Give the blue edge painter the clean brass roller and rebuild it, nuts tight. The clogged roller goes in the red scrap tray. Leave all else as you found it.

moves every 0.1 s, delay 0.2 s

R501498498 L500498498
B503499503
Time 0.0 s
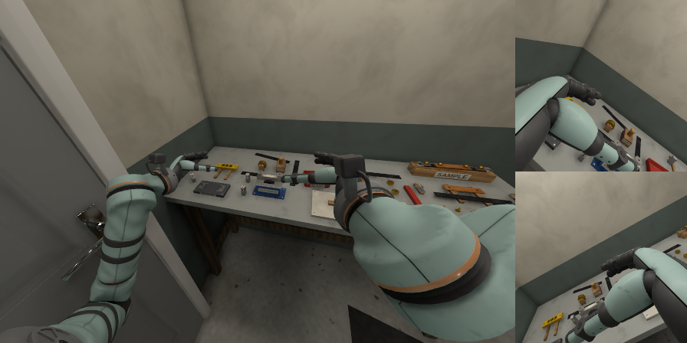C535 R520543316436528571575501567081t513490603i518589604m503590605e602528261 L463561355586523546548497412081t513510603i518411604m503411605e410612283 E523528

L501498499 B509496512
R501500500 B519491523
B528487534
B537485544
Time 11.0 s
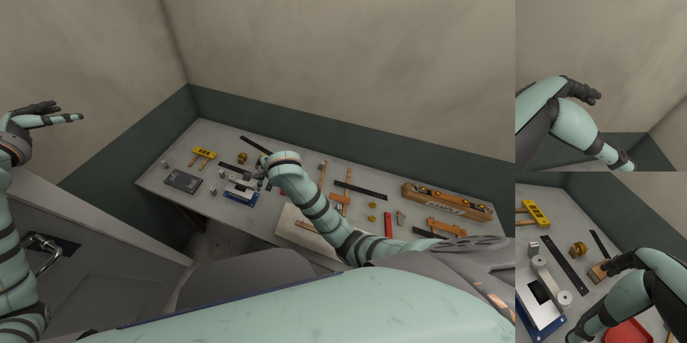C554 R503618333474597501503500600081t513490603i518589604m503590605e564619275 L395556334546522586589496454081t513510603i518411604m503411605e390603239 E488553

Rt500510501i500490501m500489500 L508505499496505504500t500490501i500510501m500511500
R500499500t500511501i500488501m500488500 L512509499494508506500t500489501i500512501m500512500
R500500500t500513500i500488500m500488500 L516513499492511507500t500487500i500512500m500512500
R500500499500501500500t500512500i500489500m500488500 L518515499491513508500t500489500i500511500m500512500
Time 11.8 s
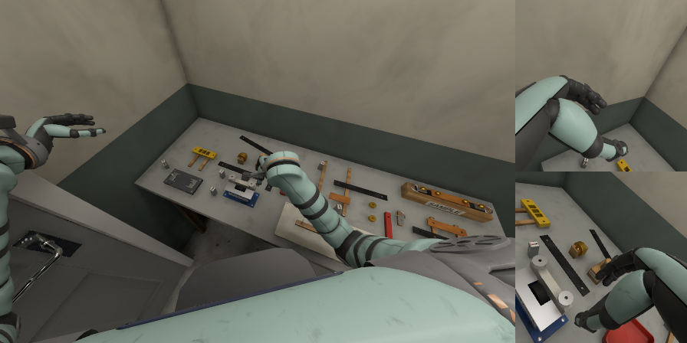C554 R502619333474597501505500600043t513511605i518567606m503567605e564619276 L406568334559548565574500432043t513489605i518433606m503433605e383596235 E488553

R500500500500502501500t500501500i500497500m500497500e500500501 L520516500489514509500t500499500i500503500m500503500
R500500500t500507499i500493499m500495499e501499503 L519516500490513508500t500494499i500506499m500504499
R499500500500501500500t499493501i500502500m500498500e502498505 L519516499490513508500t499506501i500498500m500502500
R499500500500502500500i500502500e501498504 L520516500490513509500i500498500
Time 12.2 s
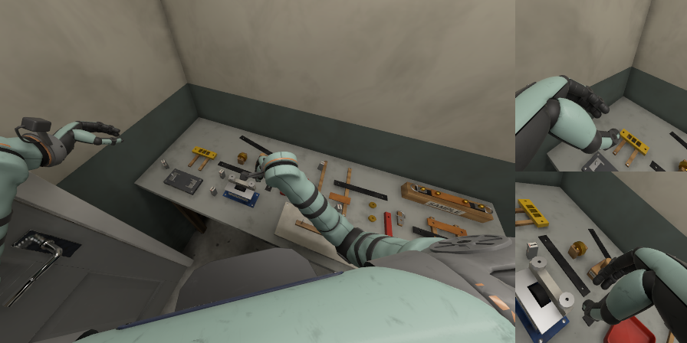C554 R502619333474597501507500600027t513522604i518560605m504563605e565618277 L413575334563563546560498420027t513478604i518440605m504437605e379591237 E488553

R499500500 L520516500490513509500
R499501500501502500500 L520516500491514509500
R499501500500502500500 L521516501491514509500
R499501500500502500500 L521516501492514508500
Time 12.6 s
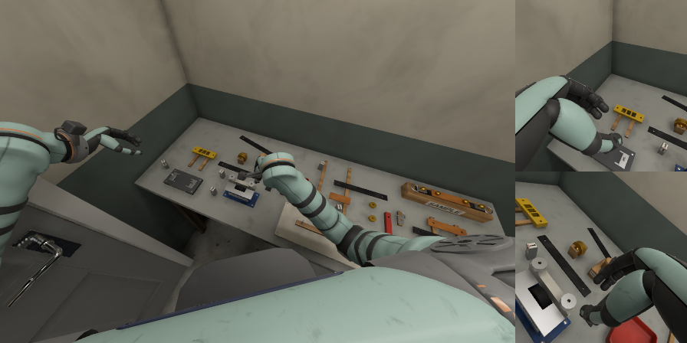C554 R501620334474597502509500600032t512517604i518561605m504562605e565618278 L422584333560576523544492411031t512482604i518439605m504438605e377586243 E488553

R499502500500502500500 L522517501493515508500e507500521
R498502500500502500500 L523517502493516508500
R498502500500502500500 L523517502494516507500
R499502500500502500500 L523517503496517507500
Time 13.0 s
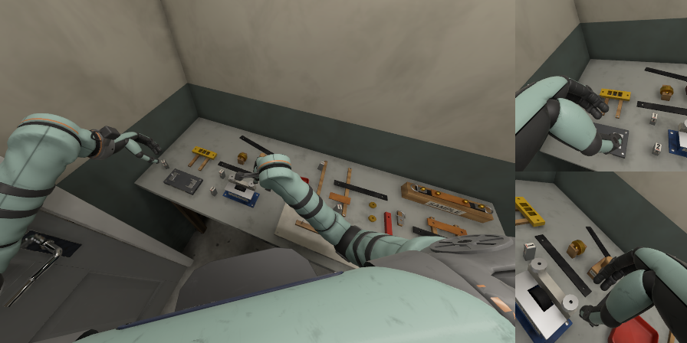C554 R500621334475597503512500599032t512517604i518561605m504562605e564618278 L431593333552585500524485404032t512483604i518438605m504438605e378584251 E488553

R499503500500502501500 L524517503497517506500
R498503500500502501500e502498503 L524517503499517505500
R498503500501502500500e503497506 L523516504501518504500
R499503500501502500500e504497506 L523515505502518502500
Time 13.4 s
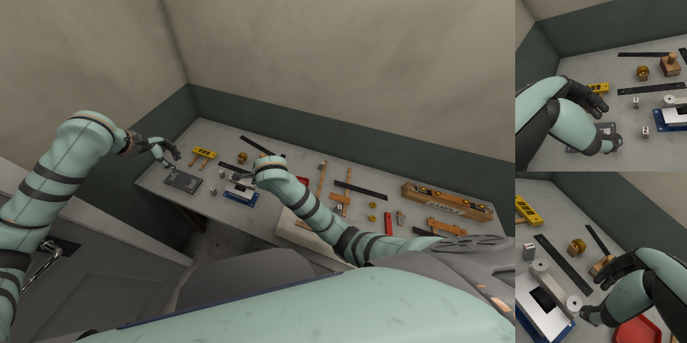C554 R499623335474597504515500599032t512517604i518561605m504562605e563618277 L440601334541589482500480402032t512483604i518438605m504438605e383585260 E488553

R499504500500502500500e503497506 L523514505503518501500
R499503500500502500500e501498504 L522513505504518501500
R499502500 L521513505505518500500
R499502499500501500500 L521513505505518499500
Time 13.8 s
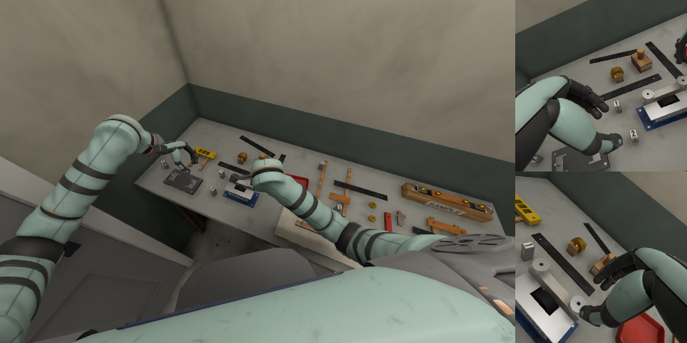C554 R497625335475597505519500598032t512517604i518561605m504562605e564617280 L451610336531592474470484406032t512483604i518438605m504438605e392591267 E488553

R499503499 L521513505505518500500e520511510
R499503500500501500500 L521513505505518500500e521510510
R500502500 L521513505504518500500e520507510
R500501500500501501500 L521513505504518500500
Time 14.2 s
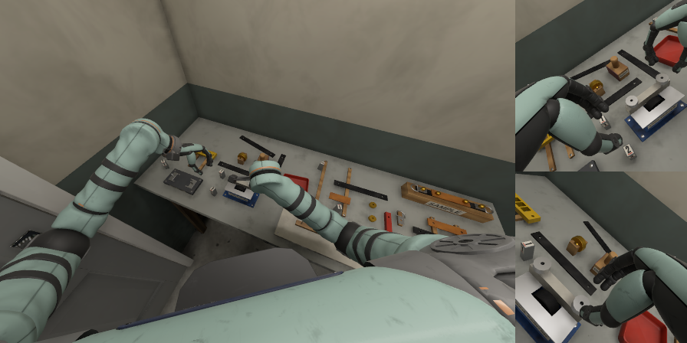C554 R497627335475597505520500598032t512517604i518561605m504562605e564617280 L458615339525593473448490415032t512483604i518438605m504438605e399594270 E488553

R500501499 L521513505505518500500
R500501499500501500500 L521513505505518500500
L521513504505517499500
R500500500 L520512504505517499500
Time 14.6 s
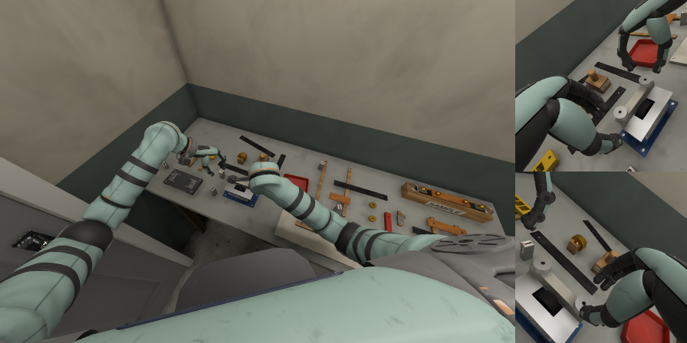C554 R496628335474596506521500598032t512517604i518561605m504562605e564617279 L467622341517595473426495433032t512483604i518438605m504438605e407597275 E488553

R499500499 L518511504504516500500
R500500499500501500500 L514508503503512500500
L509505501503507500500
L504501500502503500500
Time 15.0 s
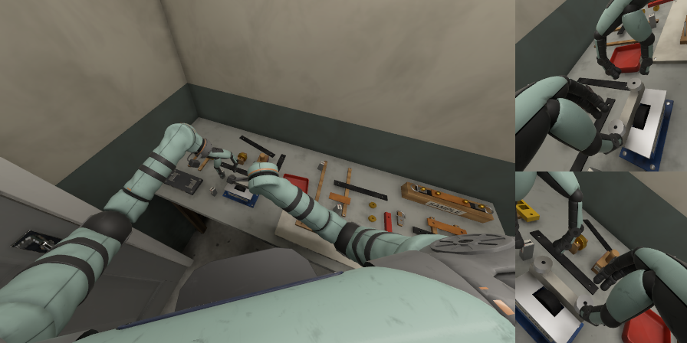C554 R496629336475597506522500597032t512517604i518561605m504562605e563617279 L476628343512596475411499455032t512483604i518438605m504438605e418596281 E488553

hold
hold
L500498499500500500500
hold
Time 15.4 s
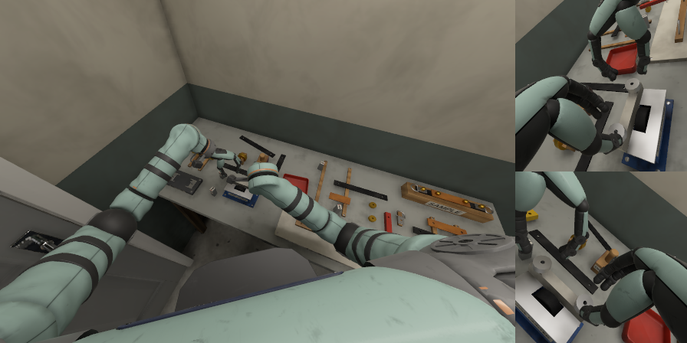C554 R496629336475597506523500597032t512517604i518561605m504562605e563617279 L477629344511597477410500457032t512483604i518438605m504438605e419597282 E488553

hold
L500498499
L500497498
hold
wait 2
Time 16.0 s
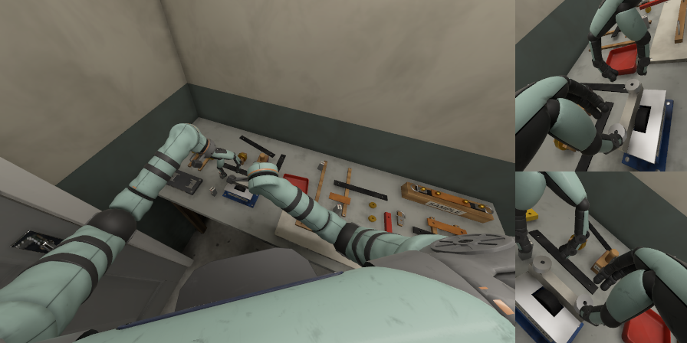C554 R496629336475597506523500597032t512517604i518561605m504562605e563617279 L477629344511597477410500457032t512483604i518438605m504438605e419596282 E488553

R499504499 L500504500
R499509499 L500509500
R500510499 L500510499
R501511499 L500511499
R501510499 L501510499
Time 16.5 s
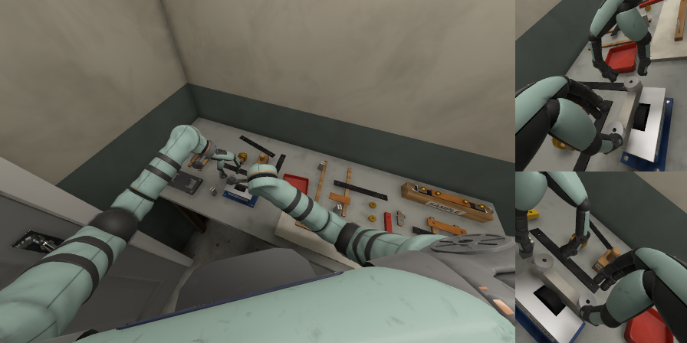C554 R496631336475597506523500597032t512517604i518561605m504562605e564617279 L477631344511597476410500457032t512483604i518438605m504438605e419597281 E488553

R500507499 L501508498
R500504499
L500500499
hold
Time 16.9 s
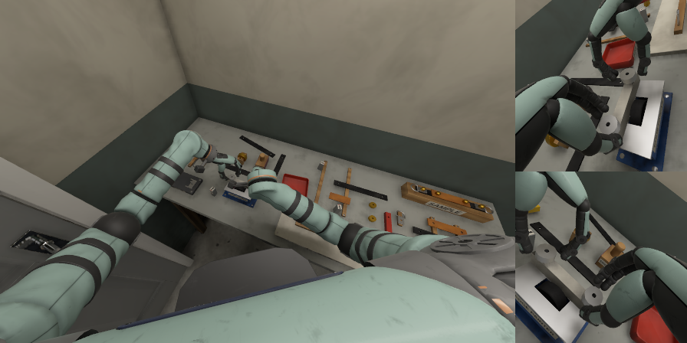C554 R496636336475597506523500597032t512517604i518561605m504562605e566617279 L477636344511597476410500457032t512483604i518438605m504438605e420599280 E488553

hold
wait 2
R491498504500495500500e500494513 L498498509500495500500
R486498508500490500500 L498498515500491500500
R507498508500489500500 L510499499500489500500
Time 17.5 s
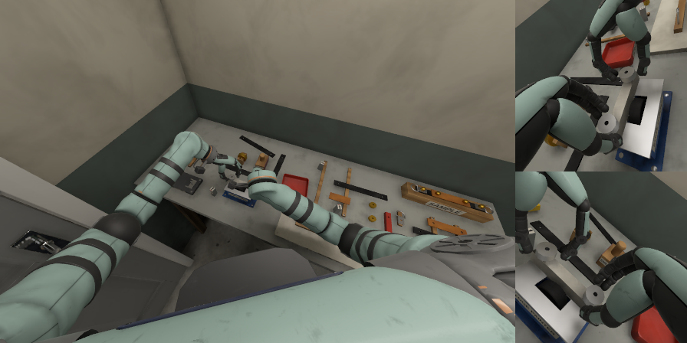C554 R496636336475597506523500597032t512517604i518561605m504562605e566617278 L477636344511597477410500457032t512483604i518438605m504438605e421599280 E488553

R529498502500489500500 L520499478501489501500
R527498487500489500500 L507498471501489500500t502499500e490520473
R510498475500489500500t496506499 L488498477500489500500t504496500
R485499479500489500500t499503500e499499503 L475498499500489500500
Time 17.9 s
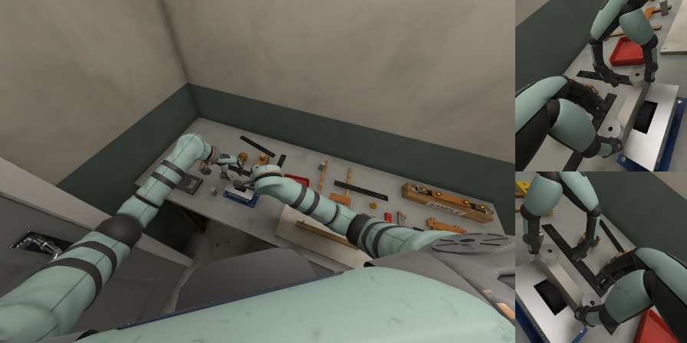C554 R499637338475597502507500600038t516512605i518561605m504562605e575614283 L481636343514597479417500444036t509487604i518438605m504438605e421601277 E488553

R467499493500489500500t500501500e483497515 L473499521500490499500
R468500511499489500500i501493500e485492523 L487501529499489500500m499507499
R481499522499489500500i501490500e498486525 L506500523500489500500
R511498520500493500500i500497500m501497500e519485514 L523498501
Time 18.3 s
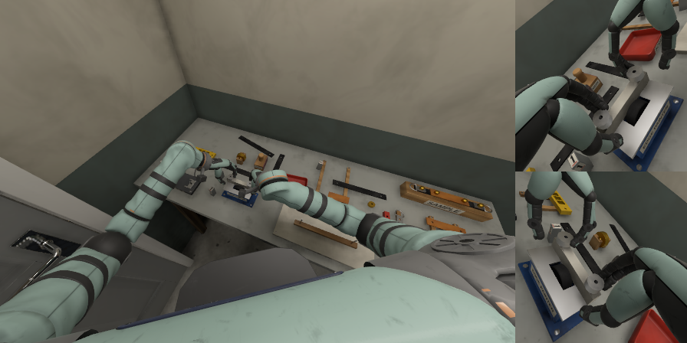C554 R494636333475597499491499600038t512517604i517569605m502566605e574612285 L472636343518597482427500431036t513483604i519434606m504434606e413604272 E488553

R534497508m500499500e533489500 L530496479501498500500
R532497489i500501500e528497489 L515497470t501500500
R518497476t492507499e514504485 L494498474t504496500m500499500
R489499478t497503500e489509492 L476499496t501499500
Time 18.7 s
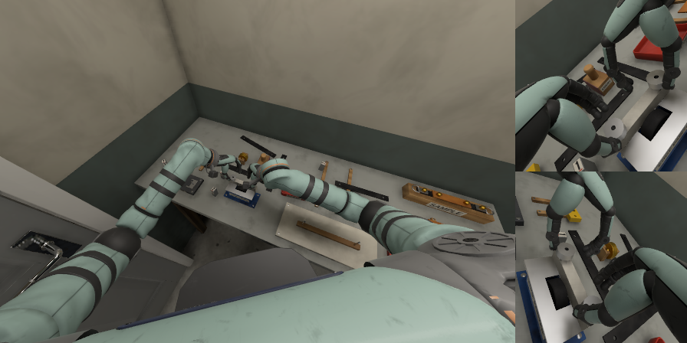C554 R498637338475597495481500598038t519511605i517560605m504562605e584607289 L481636344520597483435500424035t509486604i518438605m504439605e422605272 E488553

R466500489t500501500e470510503 L469500518
R465500507e472503512 L483500529m499505499
R479499520i501491499e486494516 L504500524
R510497520i501497500m501497500 L523498502
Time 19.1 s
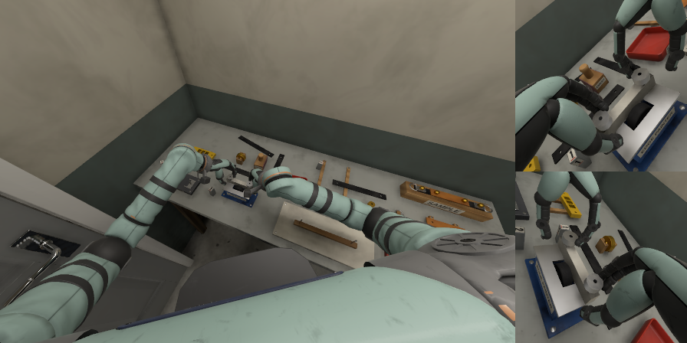C554 R494636333475597496482499598037t512517604i516569606m502565605e577610287 L472636343519597484435500424036t513483604i519435605m504435606e412606270 E488553

R534497509i500499500m500499500 L531497480
R532498489t497501500i500501500 L515497470
R518498476t492506499 L493498474t504496500
R489499478 L475499496t501498500
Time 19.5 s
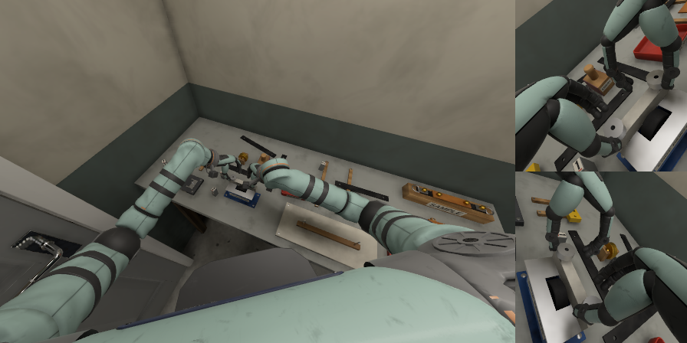C554 R498636338475597495481500598037t520511605i518561605m504562605e583607289 L481636344520597483435500424036t509486604i518438605m504438605e422605272 E488553

R466499489t499501500 L469500519t500499500
R465499507i501495500e473501513 L483500529
R479499521i501490500e487493518 L505500524
R510498520t501500500i501497500e512490510 L524498502
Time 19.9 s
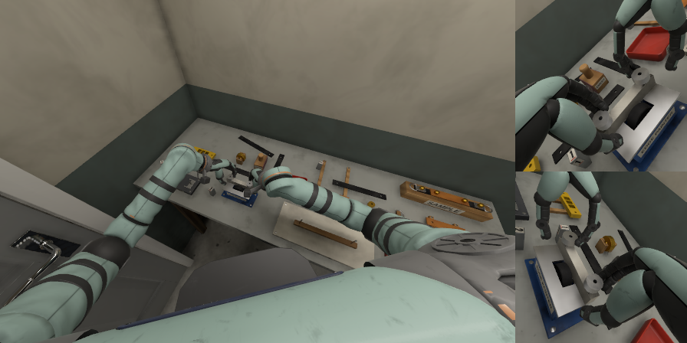C554 R494636332475597496482499598037t512517604i516569605m502564606e577611287 L472636343519597483434500424035t513483604i519435605m504435606e412605270 E488553

R534497508e531491499 L531497479
R533497489i501501500 L515496470
R518498476t492506499i500501500 L493498474t505497500
R488499478t497503500 L475499496t502499500e486500491
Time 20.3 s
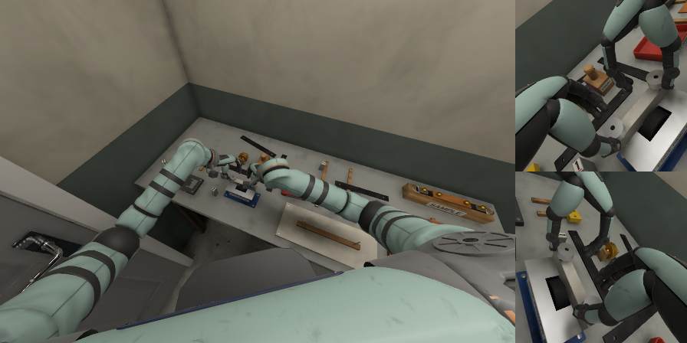C554 R498636338475597495481500598037t519511605i518561605m503562605e583607289 L481636344520597483435500424035t509486604i518438605m504438605e421605272 E488553

R465499489t499501500 L469500519e494492507
R465500507 L483500529
R480499520i501491499 L505499524
R511498520i500497500 L524498501
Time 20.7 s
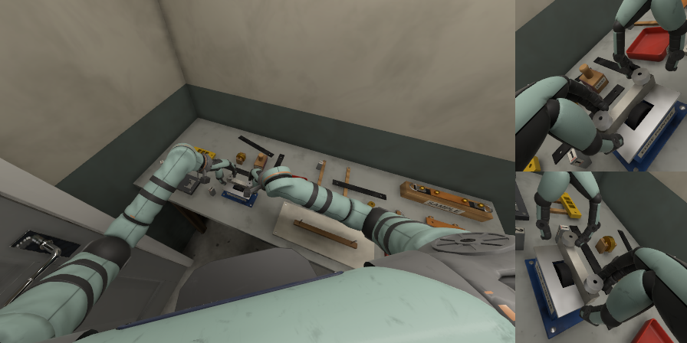C554 R494636332475597496482499598037t512517604i517569606m502565606e577610287 L472636343519597483434500424036t513483604i518435605m504435606e412605270 E488553

R534497509i500499500 L531497480
R532497489i500501500 L515497470t501499500
R518498476t493507499e516502487 L493498474t503496500
R488500478t498503500e491507494 L475499496
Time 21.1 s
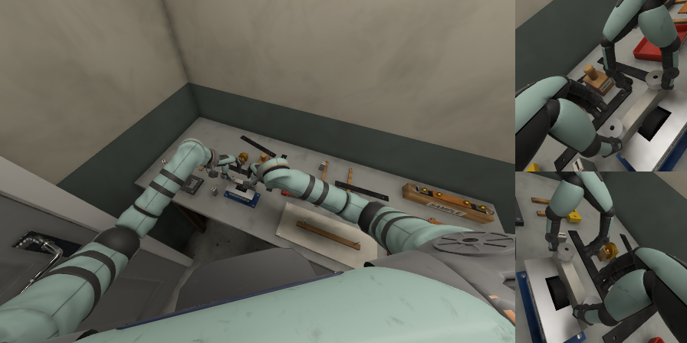C554 R498636338475597495481500598037t519511605i518561605m503562605e583608289 L481636344520597483435500424036t510486604i518438605m504438605e421605272 E488553

R465499489e471509503 L469500519
R465499507i501495500 L483500529
R480499520i501491500 L505500524
R511498520i501497500 L524498502
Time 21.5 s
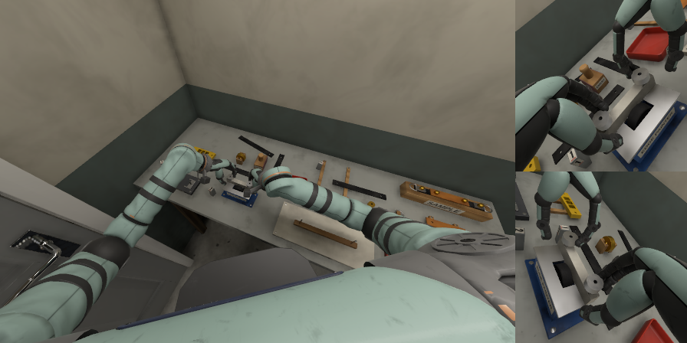C554 R494636333475597496482499598037t512517605i516569605m502565606e577610287 L472636343519597483434500424035t513483604i519435605m504435606e412605270 E488553

R534497509i501500500 L531497480
R532497489 L515497470t502500500
R518498476t492506499i500501500e516502487 L494498474e487510480
R489500478t497503499 L475499496e486501491
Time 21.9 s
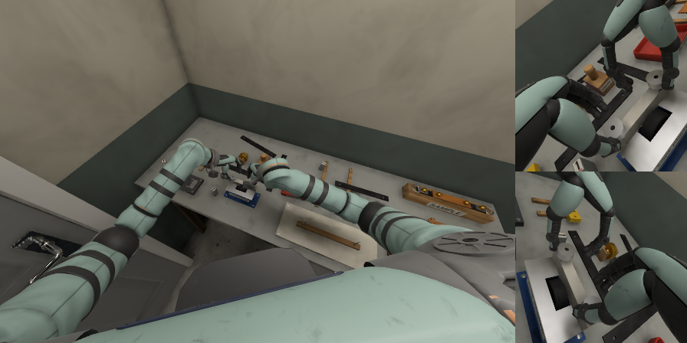C554 R500636338475597495481500598036t517513605i518561605m503562605e585608287 L482636343520597483435501424034t510485605i518438605m504438605e420606271 E489553

R466499487t500501500 L467499516e490492506
R468499492i501494500 L473500517
Ri501490499 Lm499505499
R494498493i500497500m502492499 L494498497i499505500m500501500
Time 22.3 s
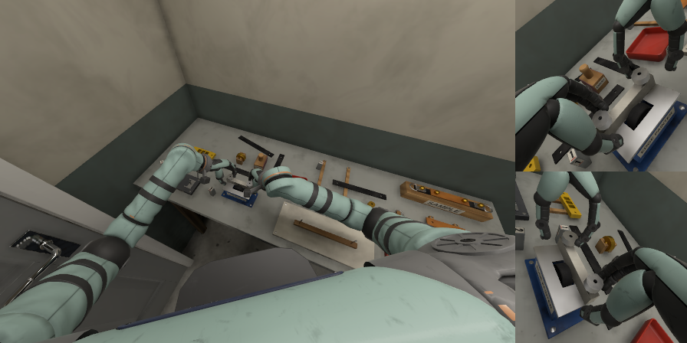C554 R494636332475597496482499598037t512517604i517570606m502565606e577610287 L472635342520597483434500424036t513483604i519434606m504435606e412605269 E488553

Rm501493499 Li500502500
Ri500501500 L503497498i500501500
hold
hold
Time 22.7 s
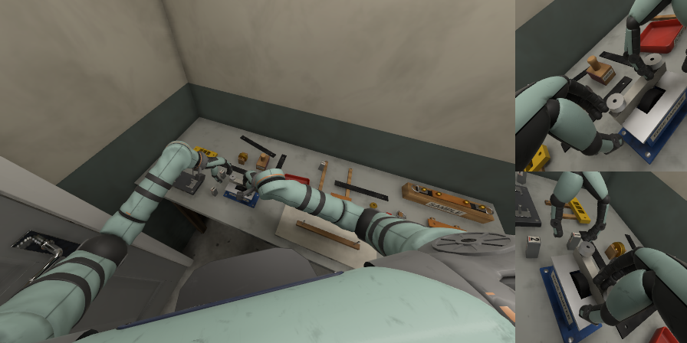C554 R492636330475597495481500598032t513517605i518561605m504563606e578611287 L471636343520597484435501424032t513483604i517438605m503439605e414605270 E488553

R499499515m499495498 L512498511
R499499527 L523498518i501498500
R516498524m500500499 L530499503
R533498512m500503501 L530499482i500499500
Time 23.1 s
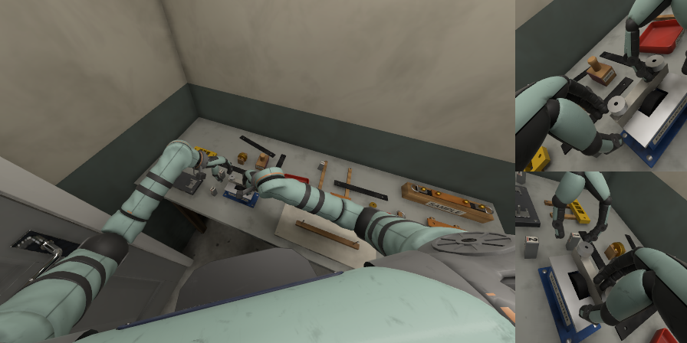C554 R492636333475597495481500598031t513517605i518561605m504560605e577610288 L472636346520597483435500424032t513483604i517440605m504439605e416604272 E488553

R529498490 L512498471500500500500
R515498475t493507499e516502486 L491498474t505494500
R488499476t498503499 L474498495t501498500
R467499488500500500500 L470499517
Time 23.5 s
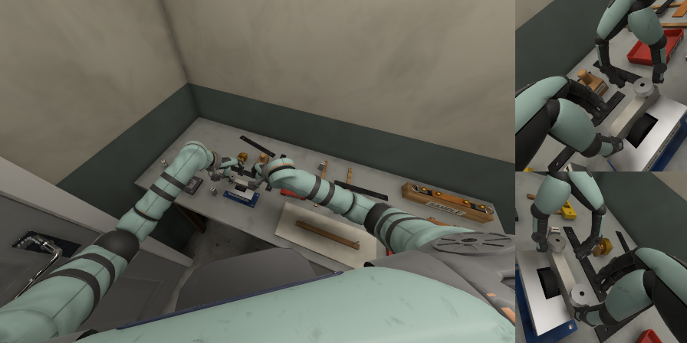C554 R501636335475597495481500598033t514516605i518561605m504561605e585608286 L480636340519597483435500424033t512484604i518438605m504439605e416606269 E488553

R466499507i501494500 L485500528
R480499521i501491499 L505499524i499504500m499505499
R510498520i500497500 L523498502m500501499e519502508
R533497509i501500500 L530498480
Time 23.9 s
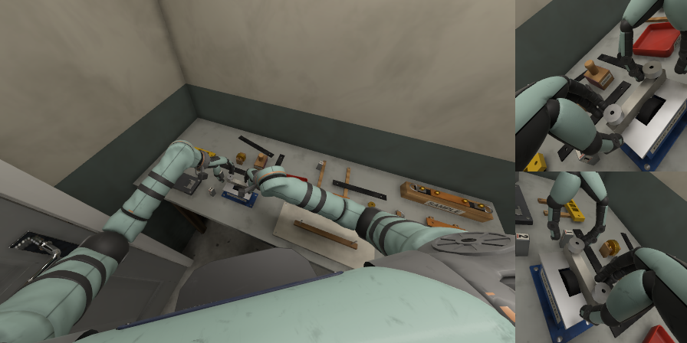C554 R491636335475597495481500598033t512518604i517563605m503563605e574610290 L473636347520597483435500424033t513483604i518437605m504438606e416602274 E488553

R532498489t497501500i500501500e528495491 L515497470m500499500
R519498475t492506499i500501500 L494497474t504496500
R490499477t497503500 L475499496t501499500
R466499489t500501500 L469500518
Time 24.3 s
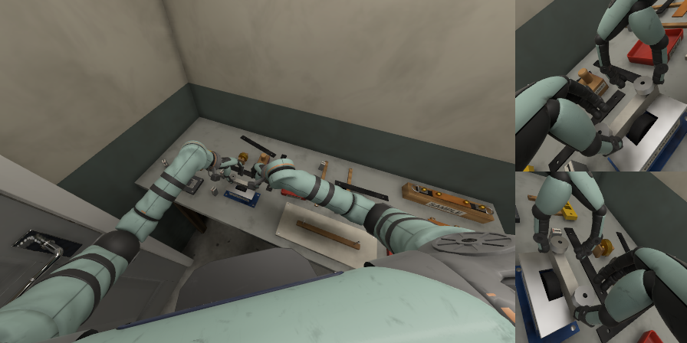C554 R500636337475597495481500598035t515514605i518561605m503562605e585608288 L481636341519597483435500424033t512484605i518438605m504439605e419606271 E489553

R465499507i501494500 L483500529m499506499
R479499521i501490500 L505500524
R510498520i501497500 L524498502m500501500
R534497509i501500500e531490500 L531497480
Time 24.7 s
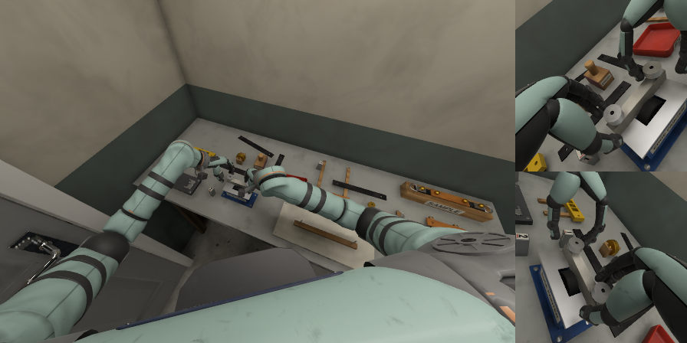C554 R491636333475597495481500598034t512517604i517564605m503564606e575611288 L472636346519597483435499424034t513483605i518437606m503437605e414603272 E488553

R532498489e528495491 L514497470
R518498475t492506499i500501500e515503486 L493497474t504496500
R489499478 L475498497t501498500
R465499490t499501500 L469500519
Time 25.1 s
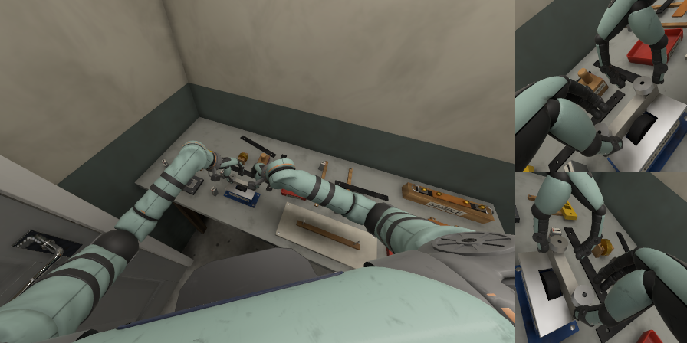C554 R500636337475597495481500598035t515514605i518561605m503562605e585608288 L481636341519597483435500424034t511485605i518438606m503438605e419606271 E489553

R465499507 L483501528m499505499
R480499520i501491499 L504500524m499504499
R511498520i500497500 L524497502e519501508
R534497509i500499500 L531497480
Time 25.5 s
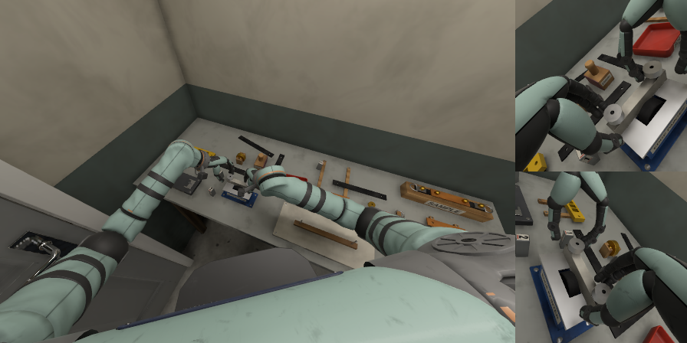C554 R491636334475597495481500598034t512517604i518563606m503564606e575610288 L472636346519597483435500424033t513483605i518437606m504437606e413603272 E488553

R533498489i500501500 L515497470
R518498475t492507499e516502487 L494498474t505497500
R488499477t497503499 L475499496t502499500
R465499490t500501500 L469499519
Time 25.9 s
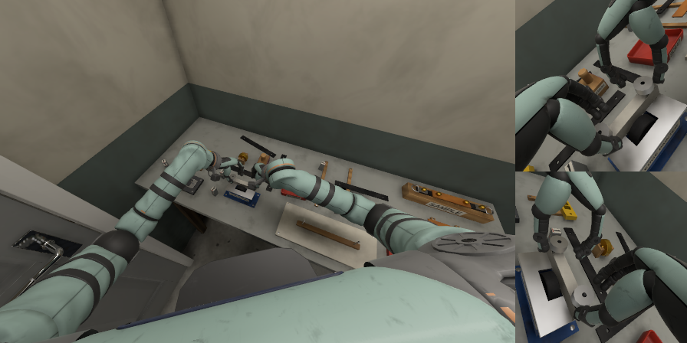C554 R501636336474597496481500598033t513515605i518561605m503562605e585608286 L480635340519597484435500424033t512483605i518438606m503439605e416607269 E488553

R465500507 L483500529m500505499
R480499520i501491499 L504500524m500504499
R510497520i500497500 L524498501m500501500
R534497509i500499500 L531497480
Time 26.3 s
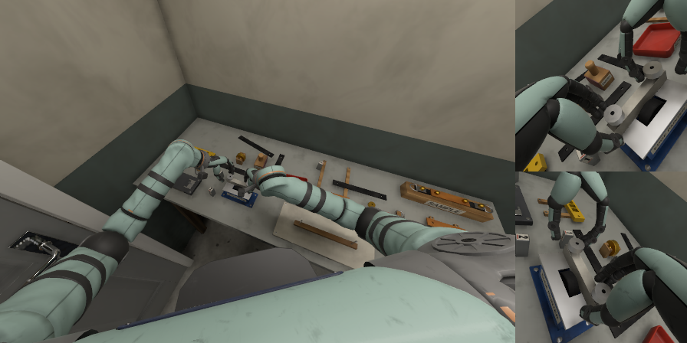C554 R491636333475597495481500598034t512517604i518563605m503564606e575610288 L472636346519597483435500424033t513483605i518437606m503438605e414603272 E488553

R533498489e528495491 L514497470t501499500
R518498476t492506499i500501500 L493497474t504496500
R488499477 L475499497t501499500e486501491
R465499489t499501500 L469500519
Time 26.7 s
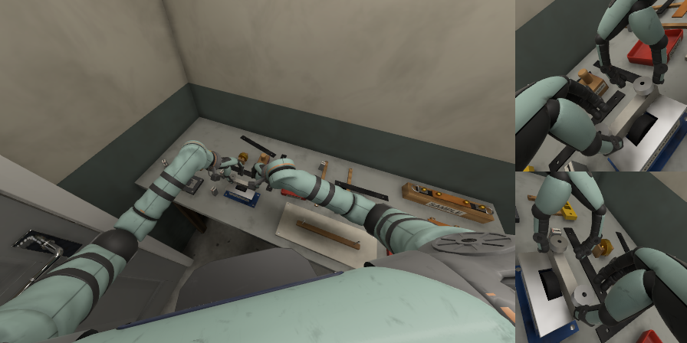C554 R501635336475597496481500598033t514516605i518561605m503562605e585608286 L480635340519597483435500424033t512484605i518438606m503439605e415606269 E488553

R465500507i501495500 L483500528
R480499520i501491499 L505499524
R511498520i501497500 L525498502
R535497509500501501500i501500500e530490499 L531497480501501501500
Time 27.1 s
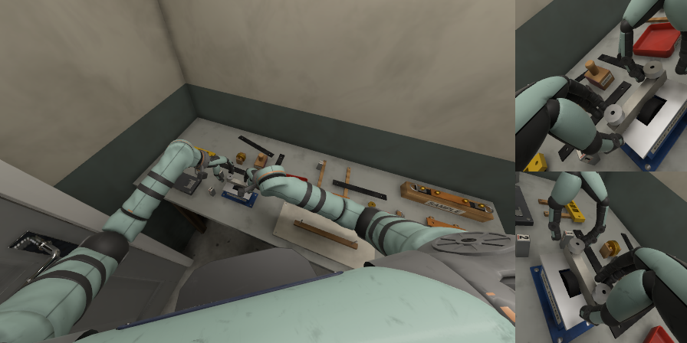C554 R491636333475597495481500598034t512517605i517564605m503564606e575610288 L472635345519597483435500424033t513483605i518437606m503438605e414603272 E488553

R532498489500506501500e521500486 L513497471501506501500
R516499476501512500500t496507499i500501500e501513477 L493498476500512500500t501496500
R493500485500515499500t499503499e478517484 L484500496499515500500
R479499500500515500500t500501500e466514495 L486500514499515499500t500499500
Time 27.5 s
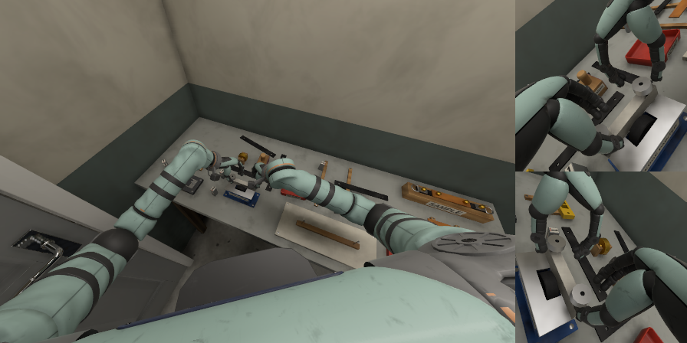C554 R500635337474596496485500599034t513515605i518561605m503562605e583609287 L481635341518597483432500427034t512484605i518438606m503439605e418605272 E488553

R483499504500510500500 L491499514500509499500
R494499501 L497499505500503500500
hold
hold
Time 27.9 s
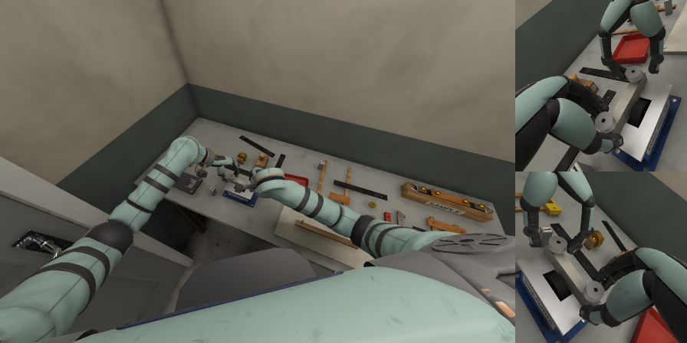C554 R496636334474597501504500600032t512517605i518562605m503562605e574614283 L476635343515597479419500441032t513483605i518438606m503438605e417601276 E488553

hold
hold
R498499500
R498499500
